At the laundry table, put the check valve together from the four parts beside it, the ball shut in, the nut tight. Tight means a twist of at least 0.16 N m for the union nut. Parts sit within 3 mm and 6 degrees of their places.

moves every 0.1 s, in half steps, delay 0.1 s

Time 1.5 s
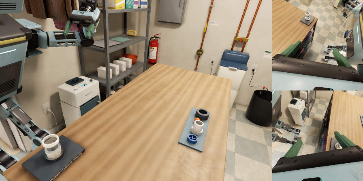C529 R387556352531564570594468488110e320575291 L429542454481568429403496522110e416562538

hold
B501501497
B503505489
B506510479
B510516468
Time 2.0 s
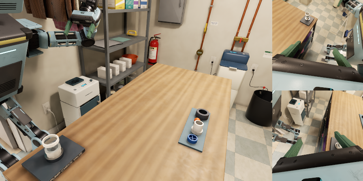C529 R386556351532564569594468486110e319575291 L431542452480568430403497524110e418562538

B513520458
B515524449
B518527442
B520530435
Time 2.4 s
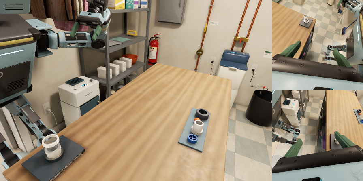C529 R383556349541564564591468473110e309575297 L441542442470568433407496537110e437562530

B522532430
B523534427
B523535425
B523535425
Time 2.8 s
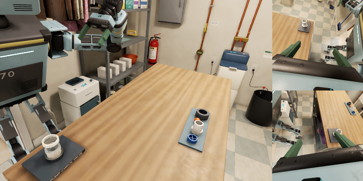C529 R377556345554564554583468454110e294575310 L453542424457568441417496556110e468562511

B524534426
B523533428
B521531432
B519528439
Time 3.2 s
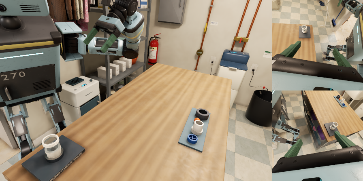C529 R370556343565564541571468437110e281575328 L462542403444568452432496573110e495562484

B516525446
B514521454
B511517463
B508513473
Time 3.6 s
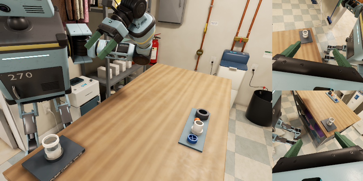C529 R364556342570564530560468427110e274575342 L465542387438568461445496583110e511562460

B504508484
B502503494
hold
hold
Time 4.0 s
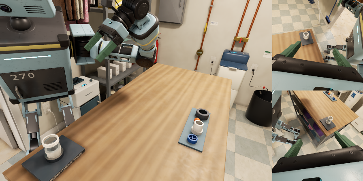C529 R363556342571564527557468424110e272575347 L465542383436568464448496585110e516562451

hold
hold
hold
L504500496
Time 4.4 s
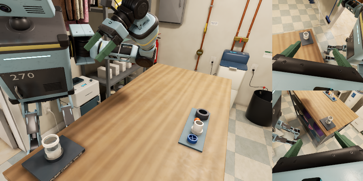C529 R363556342571564527557468424110e272575347 L465542383436568464448496585110e516562452

L514502488500496502500
L530504480500492506500e502500510
L545508469500490508500e502496512
L563512461500486508500e502494514
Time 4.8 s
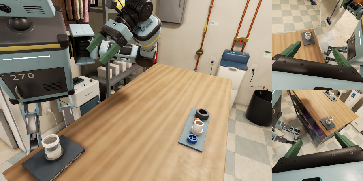C529 R363556342571564527557468424110e272575347 L469543379436566462445495583110e516562452

L579520457500482508500e504490522
L597528454500478508500e504492522
L617536458500474506500e502496522
L633544464500470504500e502494526
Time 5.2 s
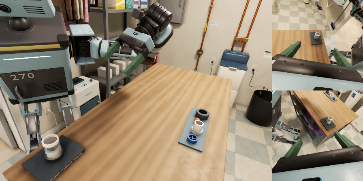C529 R363556342571564527557468424110e272575347 L488548370438562453434491575110e517561456

L648556476500466502500e504492528
L658564491500464498500e503496532
L662568509500462496500e503498532
L662574527502462492500e503494534
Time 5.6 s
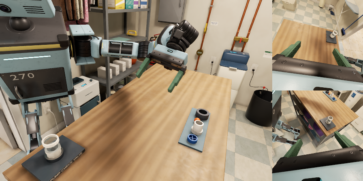C529 R363556342572564527557468424110e272575347 L521560366451562439418490556110e517559461

L659576543506464490500e501494530
L647570556506466490500e500496526
L631566564506468488500e502496526
L613558568508472488500e500498524
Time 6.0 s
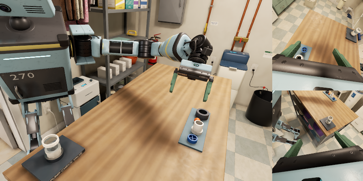C529 R363556342571564527557468424110e272575347 L553576376471567431406494533110e517558467

L593544564508478490500e498496518
L569534553506484492500
L547524537504488494500
L522514520
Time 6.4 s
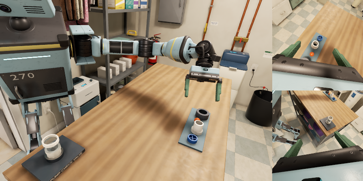C529 R363556342571564527557468424110e272575347 L572585389486571431402499518110e517558471

L508504506502498498500
hold
hold
L498500500
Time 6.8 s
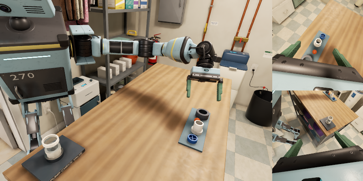C529 R363556342571564527557468424110e272575347 L574586390488572432401500517110e517558472

L500506500500500500482
L500524500
L500544500500500500460
L500566500500500500463
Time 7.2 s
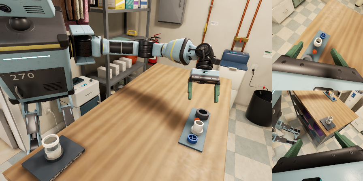C529 R363556342571564527557468424110e272575347 L573590390488572432401500517087e517559472

L500574500500498500462
L500560500
L500538502
L500520500
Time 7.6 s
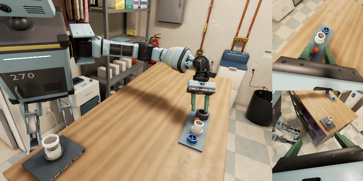C529 R363556342571564527557468424110e272575347 L573603390489572432401500516042e517563473

L500508500
hold
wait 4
L500510494
L500522488
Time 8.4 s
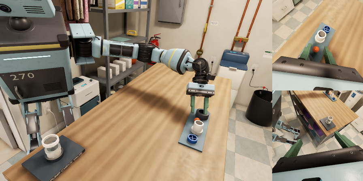C529 R363556342571564527557468424110e272575347 L573605390489572432401500516042e517564473

L500530488
L500532494
L500528498
L500520500
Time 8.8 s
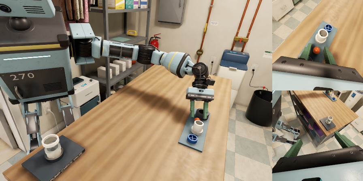C529 R363556342571564527557468424110e272575347 L573611388489572432401500516042e517566471

L500512500
L500508500
hold
hold
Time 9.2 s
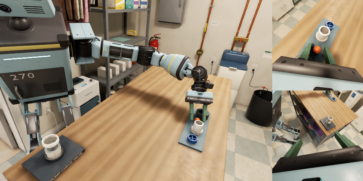C529 R363556342571564527557468424110e272575347 L573614388489572432401500516042e517567471

L500500500500502500460
L500500500500502500460
L500500498500500500460
L500500498500500500472
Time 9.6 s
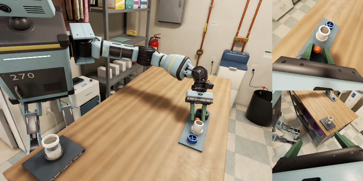C529 R363556342571564527557468424110e272575347 L573614389488572432401500517028e517568470

hold
hold
hold
hold
L500476502
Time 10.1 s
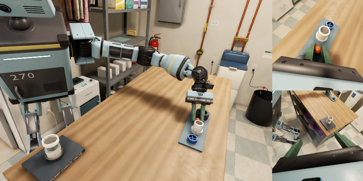C529 R363556342571564527557468424110e272575347 L573614388488572432401500517024e517568470

L500448500
L496420500
L488404496
L464406489
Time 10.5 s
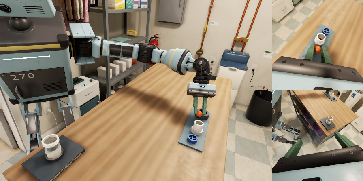C529 R363556342571564527557468424110e272575347 L573601388489572432401500517024e517564471

L438424477
L417454469498502500500
L403478464
L395492460
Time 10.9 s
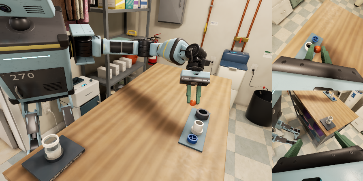C529 R363556342571564527557468424110e272575347 L558588383489572432401501517024e517560478

L393496460500502502500e498488520
L395498462e498492510
L397496462500502500500e500498500
L395498462500504500500
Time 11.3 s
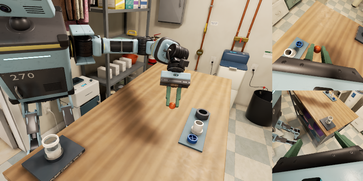C529 R363556342571564527557468424110e272575347 L535587374488572432402500518024e516558483

L395494460
L395498462
L395496462
L395496462500502502500
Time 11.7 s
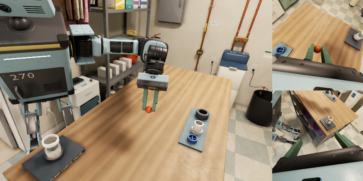C529 R363556342571564527557468424110e272575347 L512586366487572432402500519024e516559480

L395496460500504502500
L395498460e503498442
L395496462e501496438
L395496462498502500500e497500428
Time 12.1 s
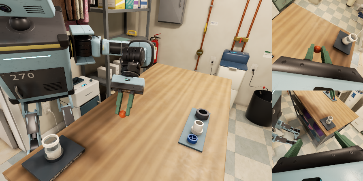C529 R363556342571565527557468424110e272575347 L490585357486572432402500520024e517559469

L395498462e493502420
L395498462500502500500e489500416
L395496462
L397496462500502500500
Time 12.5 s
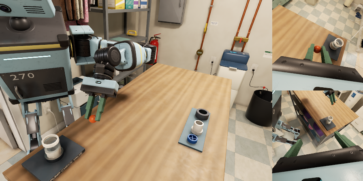C529 R363556342571564527557468424110e272575347 L467585348485572432402500522024e516559452

L395498462
L397498462500502500500e462494407
L405504466e459494415
L438518477
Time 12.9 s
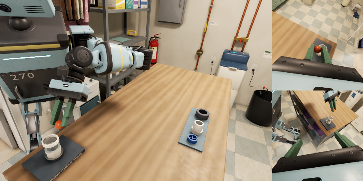C529 R363556342571565527557468424110e272575347 L444584340484572433403500523024e509559431

L470528491
L492524498
L498512500
hold
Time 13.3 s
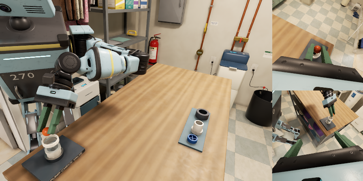C529 R363556342571564527557468424110e272575347 L438589338484572432403500523024e505561424

hold
L500500500
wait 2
L502512502
L502524506
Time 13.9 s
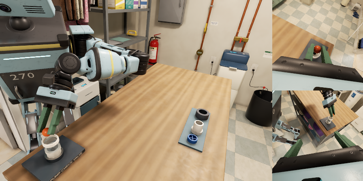C529 R363556342571564527557468424110e272575347 L438589338484572432403500523024e505562424

L502526504
L502522502
L502516500
L500508500
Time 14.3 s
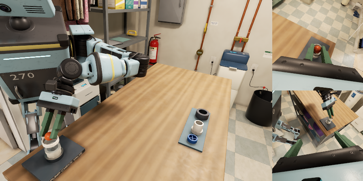C529 R363556342571564527557468424110e272575347 L438595339484572432403500523024e506564425

L500504500
hold
L500500500
hold
L500498500500500500510
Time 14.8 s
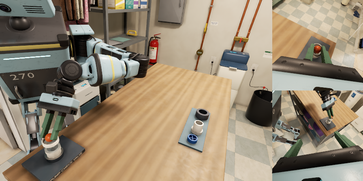C529 R363556342571564527557468424110e272575347 L438595339484572432403500523024e506565425

hold
L500500500
hold
L500498500
